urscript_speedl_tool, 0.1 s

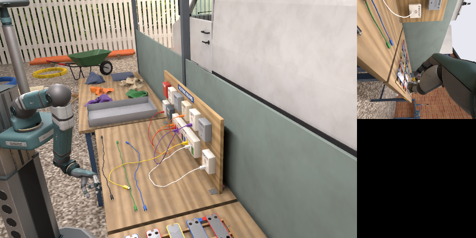R -427 827 1076, 28 64 -71, 94 -35 5, 15, tips 15 26 125, 15 68 125, 6 44 74. Base. Camera 964, -2 40 92, 100 4 0

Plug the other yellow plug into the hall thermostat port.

speedl(in_tool([0.181, 0.098, -0.084, -0.30, 0.04, -0.56]), a=5)
rq_move(216)
set_thumb([0.000, 0.000, 0.000])
set_index([0.000, 0.000, 0.000])
set_middle([0.000, 0.000, 0.000])
set_base([0.000, 0.000, 0.00])
